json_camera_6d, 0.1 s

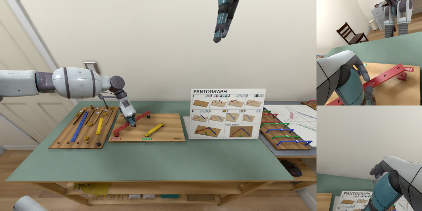R 208 -244 359, 0 78 63, 45 -56 69, 119, tips 21 -14 152, 30 130 154, 6 130 155. L -177 113 668, 1 78 62, -69 -45 57, 6, tips 25 -38 134, 27 -74 136, 9 -55 79. Base. Camera 567, 0 -77 -63
{"right": {"position": [0.208, -0.244, 0.359], "rotation": [-0.892, -0.283, 0.351, 0.451, -0.565, 0.691], "gripper": 0.119, "thumb": [0.021, -0.014, 0.152], "index": [0.030, 0.130, 0.154], "middle": [0.006, 0.130, 0.155]}, "left": {"position": [-0.177, 0.113, 0.668], "rotation": [-0.725, 0.438, -0.532, -0.689, -0.446, 0.572], "gripper": 0.006, "thumb": [0.025, -0.038, 0.134], "index": [0.027, -0.074, 0.136], "middle": [0.009, -0.055, 0.079]}, "base": [0.000, 0.000, 0.000]}

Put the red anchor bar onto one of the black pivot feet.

{"right": {"position": [0.208, -0.244, 0.360], "rotation": [-0.893, -0.283, 0.349, 0.449, -0.566, 0.691], "gripper": 0.119, "thumb": [0.021, -0.014, 0.152], "index": [0.030, 0.130, 0.154], "middle": [0.006, 0.130, 0.155]}, "left": {"position": [-0.177, 0.115, 0.670], "rotation": [-0.725, 0.438, -0.532, -0.689, -0.445, 0.572], "gripper": 0.000, "thumb": [0.025, -0.046, 0.131], "index": [0.028, -0.067, 0.132], "middle": [0.009, -0.055, 0.079]}, "base": [0.000, 0.000, 0.000]}
